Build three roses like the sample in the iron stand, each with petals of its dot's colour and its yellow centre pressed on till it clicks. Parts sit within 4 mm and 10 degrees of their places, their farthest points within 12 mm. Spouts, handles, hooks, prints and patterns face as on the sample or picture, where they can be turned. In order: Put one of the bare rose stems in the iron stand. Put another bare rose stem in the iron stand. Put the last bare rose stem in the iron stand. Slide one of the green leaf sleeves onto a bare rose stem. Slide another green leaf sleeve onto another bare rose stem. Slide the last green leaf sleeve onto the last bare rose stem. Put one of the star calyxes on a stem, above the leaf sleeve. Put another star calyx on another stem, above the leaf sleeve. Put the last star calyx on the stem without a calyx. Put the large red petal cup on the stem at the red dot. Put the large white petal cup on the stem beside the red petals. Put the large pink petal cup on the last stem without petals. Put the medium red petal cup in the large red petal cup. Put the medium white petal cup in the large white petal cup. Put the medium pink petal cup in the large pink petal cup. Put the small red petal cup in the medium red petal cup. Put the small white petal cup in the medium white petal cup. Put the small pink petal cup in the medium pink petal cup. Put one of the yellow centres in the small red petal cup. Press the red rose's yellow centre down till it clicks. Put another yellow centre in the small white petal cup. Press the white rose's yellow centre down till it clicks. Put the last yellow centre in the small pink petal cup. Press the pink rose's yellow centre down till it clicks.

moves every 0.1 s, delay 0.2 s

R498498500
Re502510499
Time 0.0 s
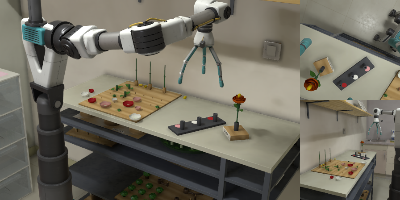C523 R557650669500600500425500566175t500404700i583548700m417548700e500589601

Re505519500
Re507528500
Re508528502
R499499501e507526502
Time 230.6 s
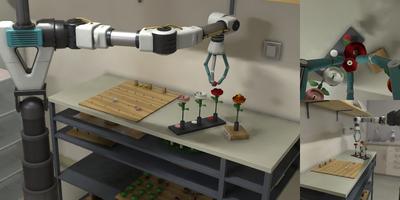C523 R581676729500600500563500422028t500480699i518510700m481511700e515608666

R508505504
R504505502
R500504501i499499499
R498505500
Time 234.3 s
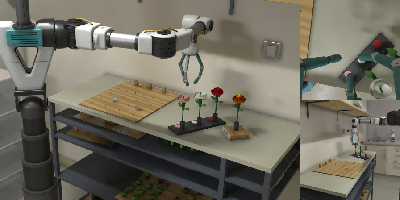C523 R546683748501600500563499422043t500472699i524514700m476514699e514611663

R433515530
R433516530
R434518530
R435520530
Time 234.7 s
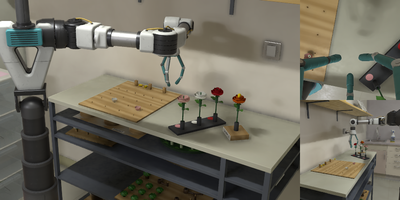C523 R522688759501600500563499422043t500472699i524514700m476514699e516610669

R435522529
R436523529
R436524528
R437526528
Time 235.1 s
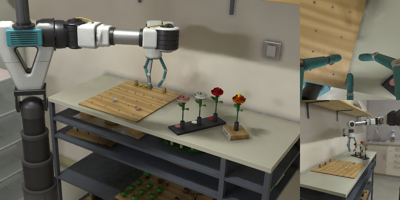C523 R500696769501600500563499422043t500472699i524514700m476514699e518609681

R437527528
R437528528
R438528527
R440528527
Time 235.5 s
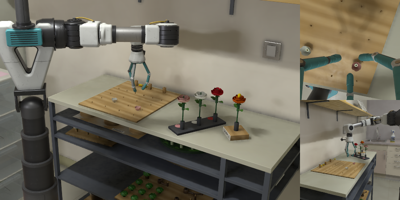C523 R480705779501600500563499422043t500472699i524514700m476514699e519610700

R444526524
R451522521
R461517516
R472511511e491498530
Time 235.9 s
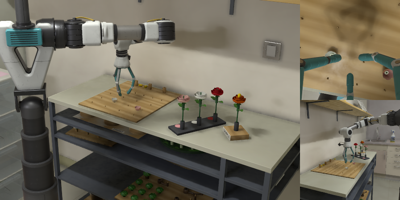C523 R462714787501600499563499422043t500472699i524514700m476514699e515612720

R482507506e494495519
hold
hold
hold
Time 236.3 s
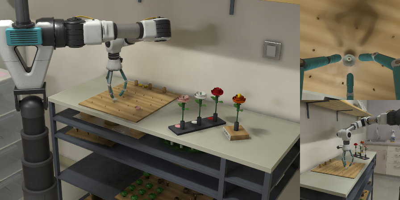C523 R456717790500600500563500422043t500472699i524514700m476514699e512612729

hold
hold
hold
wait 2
R500498498
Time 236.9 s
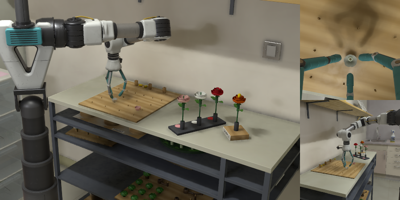C523 R456717790500600500563500422043t500472699i524514700m476514699e512612729

hold
hold
R499499498
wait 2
R499503499
R499508499
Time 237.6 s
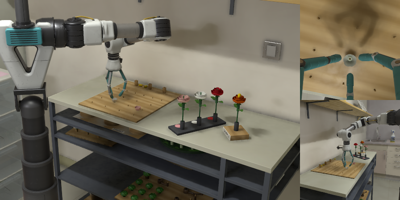C523 R456717789500600500563500422043t500472699i524514700m476514699e512612729

R499512499
R499512499
R499511498
R499508498
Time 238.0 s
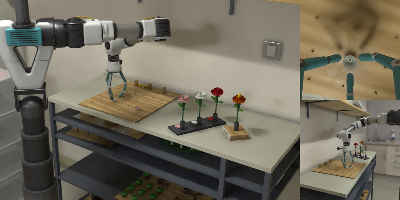C523 R456721789500600500563500422043t500472699i524514700m476514699e512612730

hold
R499501499
hold
hold
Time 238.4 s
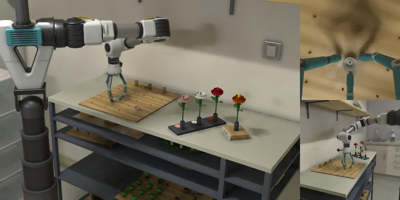C523 R456723789500600500563500422043t500472699i524514700m476514699e511613731

Rt500505500i495498500m504498500
hold
Rt500504500i495497500m504498500
Rt500503500i497498500m504498500
Rt500501500i498499499m501499500
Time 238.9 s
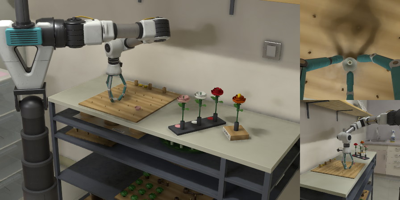C523 R456723789500600500563500422032t500478699i519511700m480512699e511613731

Rt500501500i498499499m501499500
Rm501499500
Rt500501500i498499500
hold
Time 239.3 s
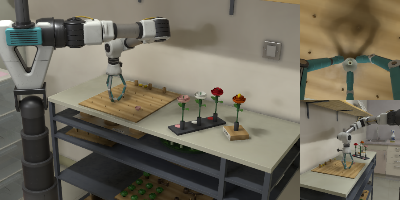C523 R456723789500600500563500422029t500479699i517510699m481511699e511613731

R499499499
hold
hold
R499493499
R500486498
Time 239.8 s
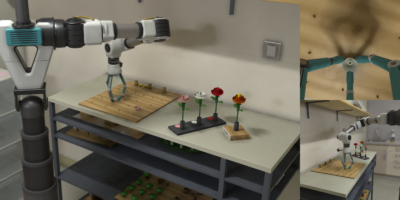C523 R456723789500600500563500422029t500479699i517510699m481511699e511613731

R505481494
R513479488
R527478479
R539477470
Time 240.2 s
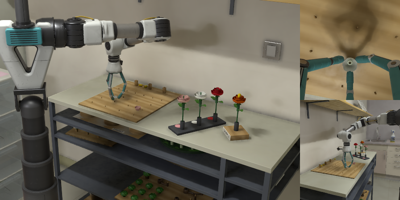C523 R458718788500600500563500422029t500479699i517510699m481511699e513612727

R548476463
R552476461e512501424
R554476460
R553476460
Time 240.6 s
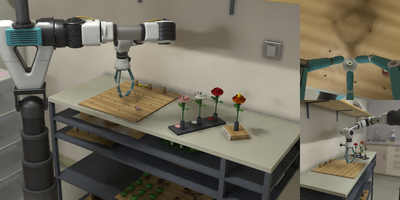C523 R472711778500600500563500422029t500479699i517510699m481511699e518611706

R553476460
R553476460
R554476459e491500436
R554476459e488502441
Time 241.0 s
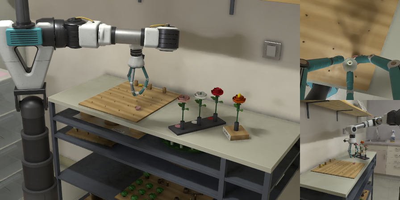C523 R491703765500600500563500422029t500479699i517510699m481511699e518611682

R554476460
R553475460
R554476461e486497459
R553476460e486498464
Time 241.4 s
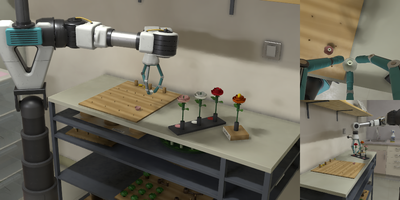C523 R509696752500600500563500422029t500479699i517510699m481511699e514611663

R554476461e487498468
R554476461
R554476461
R553476461e491495483
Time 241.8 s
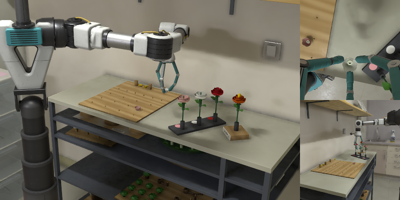C523 R530687737500600500563500422029t500479699i517510699m481511699e509610651

R552476462e494496489
R549477464e496497493
R543480468
R536483473
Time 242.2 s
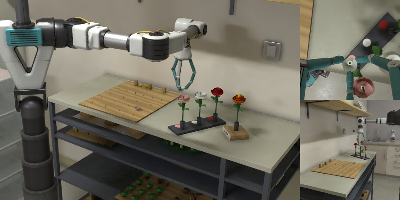C523 R546680726500600500563500422029t500479699i517510699m481511699e506608645

R527487480
R518490486
R510494493
hold
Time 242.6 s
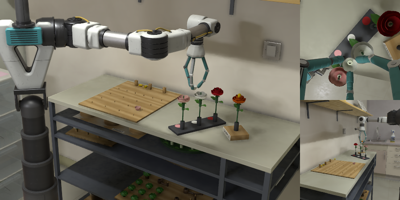C523 R557676718500600500563500422029t500479699i517510699m481511699e505606643

hold
hold
R498499501
hold
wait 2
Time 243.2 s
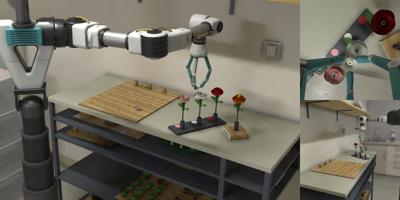C523 R558675717500600500563500422029t500479699i517510699m481511699e505605643

R498499502
hold
R498499503
R498499502
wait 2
R504501502e505507509
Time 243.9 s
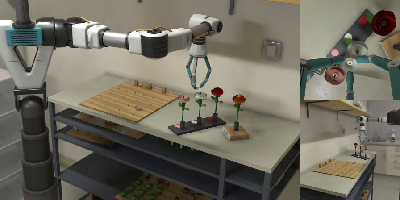C523 R558675717500600500563500422029t500479699i517510699m481511699e505605643

R510504504
R515506506
R515505507
R510505505
R504505503
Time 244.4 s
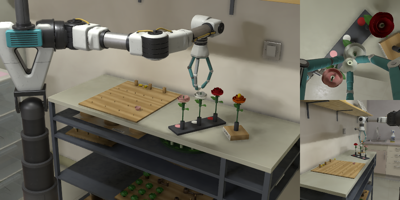C523 R561677719500600500563500422029t500479699i517510699m481511699e507607647

R500505501
R499505501
R498505501
R498506501
